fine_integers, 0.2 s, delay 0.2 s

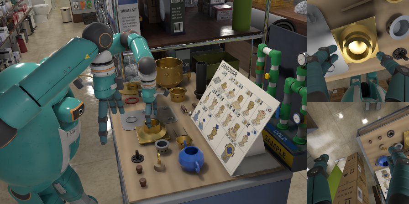R 410 -298 315, 0 0 -100, 0 100 0, 126, tips 0 -75 146, 12 74 147, -12 74 147. L 446 90 97, 0 0 -100, 0 -100 0, 86, tips 0 51 145, 12 -53 147, -12 -53 147. Base. Camera 644 -956 727, -15 87 -46, 99 14 -7
40961,-29774,31470,34,31391,47,12610,0,-7489,14558,1151,7364,14673,-1151,7364,14673,44645,8997,9746,-31408,-40,50,8613,0,5061,14540,1152,-5262,14680,-1151,-5263,14680,0,0,0

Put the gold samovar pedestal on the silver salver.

40991,-29777,31456,35,31393,44,12610,0,-7487,14559,1151,7360,14675,-1151,7360,14675,44607,8924,6712,-31415,-35,58,7790,0,4794,14539,1151,-4645,14680,-1151,-4645,14680,-15,10,0
